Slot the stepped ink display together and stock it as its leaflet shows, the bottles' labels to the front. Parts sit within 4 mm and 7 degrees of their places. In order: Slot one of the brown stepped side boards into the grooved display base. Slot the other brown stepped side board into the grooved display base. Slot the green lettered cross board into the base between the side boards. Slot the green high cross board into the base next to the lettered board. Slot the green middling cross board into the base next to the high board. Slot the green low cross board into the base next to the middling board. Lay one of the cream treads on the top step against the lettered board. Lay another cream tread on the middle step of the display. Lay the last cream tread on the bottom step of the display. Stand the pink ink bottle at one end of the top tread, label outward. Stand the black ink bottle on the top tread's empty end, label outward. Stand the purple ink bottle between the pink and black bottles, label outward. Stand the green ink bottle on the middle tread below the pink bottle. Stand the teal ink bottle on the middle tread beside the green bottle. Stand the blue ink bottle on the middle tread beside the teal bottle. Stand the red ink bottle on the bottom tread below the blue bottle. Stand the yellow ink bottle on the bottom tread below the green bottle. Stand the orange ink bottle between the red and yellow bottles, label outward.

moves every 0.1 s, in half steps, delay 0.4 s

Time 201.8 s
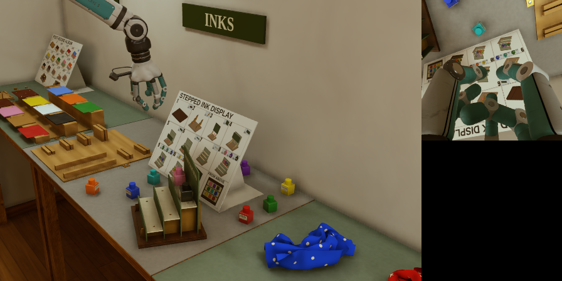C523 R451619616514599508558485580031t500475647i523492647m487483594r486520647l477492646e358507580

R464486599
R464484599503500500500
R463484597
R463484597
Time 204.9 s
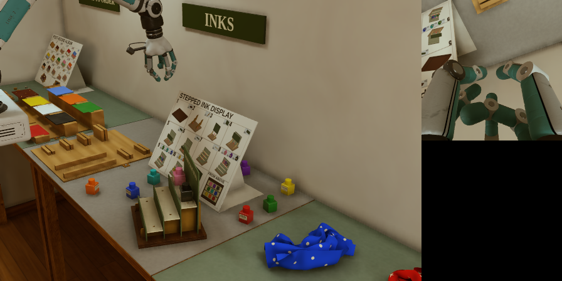C523 R459611671514599510558484580031t500475647i523492647m487483594r486520647l477492646e379513598

B525473500
B517482500
B508491500
R494498499
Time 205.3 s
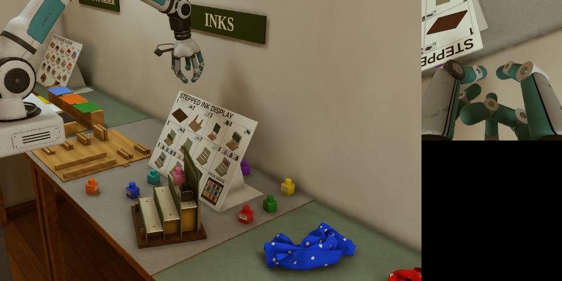C523 R481611667514599510558484580031t500475647i523492647m487483594r486520647l477492646e404513593

hold
hold
hold
hold
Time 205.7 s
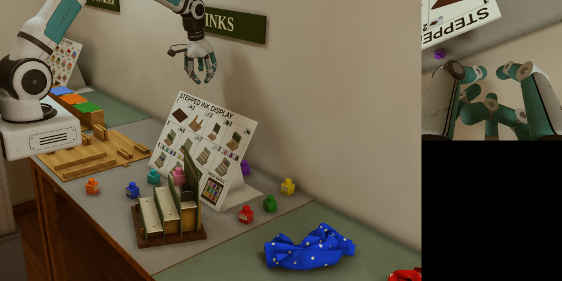C523 R492611664513599511558484580031t500475647i523492647m487483594r486520647l477492646e415513590

hold
hold
hold
hold
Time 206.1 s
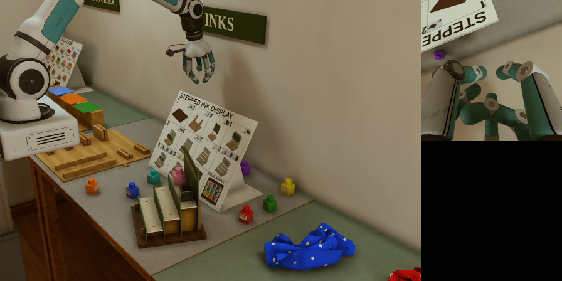C523 R492611664514599510558484580031t500475647i523492647m487483594r486520647l477492646e415513590

R505492491499492498500
R512488483497480500500
R519498476494468499500
R524514470493458498500
